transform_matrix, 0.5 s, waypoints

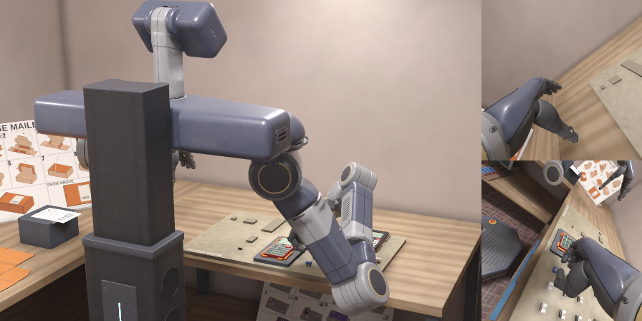R 363 -171 40, 0 2 -100, 6 100 2, 5, tips 18 33 107, 18 62 108, 7 43 74, -10 41 66, -22 40 60. L 467 251 162, 26 0 -97, -97 0 -26, 96, tips 15 12 123, 21 -106 124, 4 -106 125, -13 -107 122, -28 -104 102. Base. Camera -1191 -782 760, 86 44 -28, 45 -89 -2
right matrix: -0.998 0.062 0.001 0.363 0.062 0.998 0.016 -0.171 0.000 0.016 -1.000 0.040; gripper: 0.005; thumb: 0.018 0.033 0.107; index: 0.018 0.062 0.108; middle: 0.007 0.043 0.074; ring: -0.010 0.041 0.066; little: -0.022 0.040 0.060
left matrix: 0.003 -0.967 0.256 0.467 -1.000 -0.003 0.001 0.251 0.000 -0.256 -0.967 0.162; gripper: 0.096; thumb: 0.015 0.012 0.123; index: 0.021 -0.106 0.124; middle: 0.004 -0.106 0.125; ring: -0.013 -0.107 0.122; little: -0.028 -0.104 0.102
base: 0.000 0.000 0.000

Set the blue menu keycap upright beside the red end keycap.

right matrix: -0.998 0.062 0.001 0.362 0.062 0.998 0.016 -0.171 0.000 0.016 -1.000 0.016; thumb: 0.018 0.032 0.107; index: 0.017 0.061 0.108; middle: 0.007 0.043 0.073; ring: -0.010 0.041 0.065; little: -0.021 0.040 0.059
left matrix: 0.003 -0.967 0.255 0.467 -1.000 -0.003 0.001 0.251 0.000 -0.255 -0.967 0.161
